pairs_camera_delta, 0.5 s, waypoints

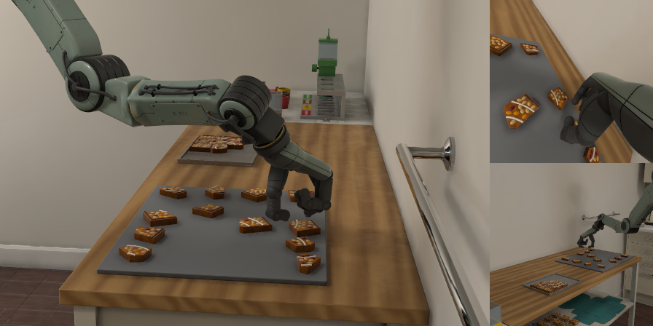R 95 103 1381, -2 96 27, 88 -12 47, 18, tips 22 30 129, 23 82 131, 8 53 90, -13 48 80. Base. Camera 513, 1 -96 -26

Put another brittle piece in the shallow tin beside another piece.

position x=+6 y=+19 z=-30 rotation rx=-0.4 ry=+0.3 rz=+0.1 grip=+6 thumb thumb_x=+0 thumb_y=-4 thumb_z=+0 index index_x=-1 index_y=+4 index_z=+0 middle middle_x=+0 middle_y=+0 middle_z=+0 ring ring_x=+0 ring_y=+0 ring_z=+0 | base forward=+0 left=+0 turn_left=+0.1
